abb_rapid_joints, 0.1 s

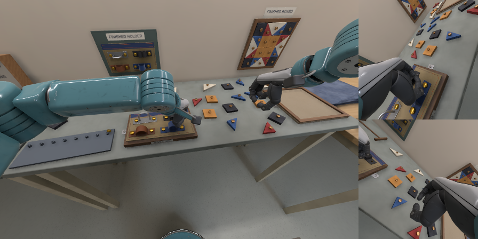R joints 142 78 -107 132 79 -78 55, 473 -309 132, 0 0 -100, 100 0 0, 4, tips 18 33 107, 18 61 108, 6 44 74. L joints 106 12 -87 107 58 -79 70, 503 -63 51, 0 0 -100, -89 46 0, 0, tips 17 -41 106, 19 -50 107, 7 -45 63. Torso joints 177. Base. Head -9 46. Camera 207 -12 380, 69 -11 -72, -15 -99 0
T_ROB_R: MoveAbsJ [142.2,77.9,-107.1,131.7,78.9,-77.6,55.1], vmax, fine, tool0;
T_ROB_R: g_MoveTo 4.4;
T_ROB_R: Set_thumb [17.9,32.8,106.5];
T_ROB_R: Set_index [17.9,60.7,108.2];
T_ROB_R: Set_middle [6.4,43.6,74.5];
T_ROB_L: MoveAbsJ [106.0,12.5,-87.1,106.9,57.7,-78.6,69.9], vmax, fine, tool0;
T_ROB_L: g_MoveTo 0.0;
T_ROB_L: Set_thumb [16.6,-41.5,105.7];
T_ROB_L: Set_index [19.5,-50.5,107.1];
T_ROB_L: Set_middle [6.8,-44.9,62.9];
Set_torso [177.2];
Set_base [0.0,0.0,0.0];
Set_head [-8.8,45.7];

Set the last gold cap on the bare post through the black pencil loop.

T_ROB_R: MoveAbsJ [142.0,77.8,-107.2,131.7,78.7,-77.5,55.3], vmax, fine, tool0;
T_ROB_R: g_MoveTo 4.0;
T_ROB_R: Set_thumb [18.0,32.8,106.5];
T_ROB_R: Set_index [17.8,60.5,108.0];
T_ROB_R: Set_middle [6.3,43.0,74.1];
T_ROB_L: MoveAbsJ [106.3,18.8,-84.9,108.7,63.0,-74.1,60.2], vmax, fine, tool0;
T_ROB_L: Set_thumb [18.6,-41.5,102.7];
T_ROB_L: Set_index [19.5,-52.5,104.1];
T_ROB_L: Set_middle [6.8,-44.9,66.9];
